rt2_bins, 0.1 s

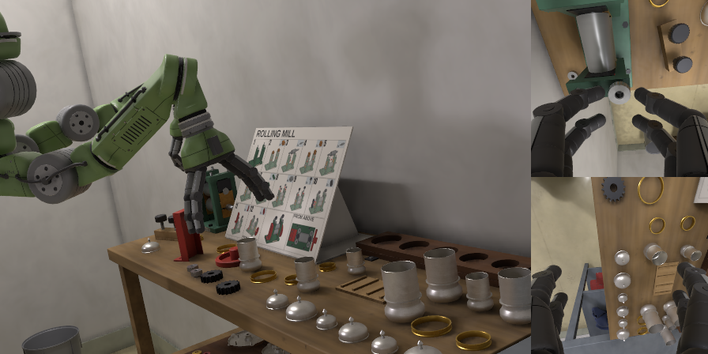R 380 -499 184, 14 -15 -98, 99 1 14, 126, tips 18 -74 147, 18 74 147, -18 74 147, -18 -74 147. L 622 210 179, 1 10 -99, -99 12 0, 32, tips 18 24 146, 18 -24 146, -18 -24 146, -18 24 146. Base. Camera -134 -1593 430, 47 87 -16, 85 -50 -17

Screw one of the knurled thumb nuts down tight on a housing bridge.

0 128 128 128 128 128 128 0 128 128 128 128 128 128 128 128 128 128 128 128 125 127 128 128 128 170 190 128 128 128 128 128 128 128 128 128 128 128 128 128 128 128
